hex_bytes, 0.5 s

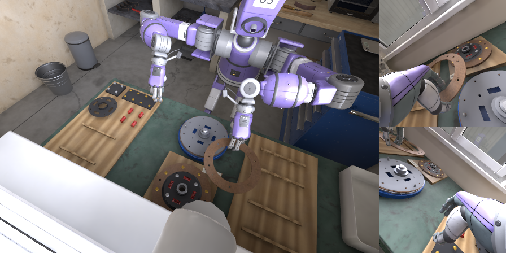R -92 627 640, 0 100 -1, -18 -1 -98, 52, tips 15 13 125, 24 80 126, 6 80 125, -10 40 66. L 215 623 391, -2 100 -1, 9 1 100, 29, tips 16 -24 124, 24 -68 125, 7 -68 126, -10 -43 56. Base. Camera 730, 6 80 59, 100 -7 0

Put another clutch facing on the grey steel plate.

5E867797C7F68075E575A800800800800800800800800800800800800A30D6584C84E7F2C89D89800800800800800800800800800800800800800800800
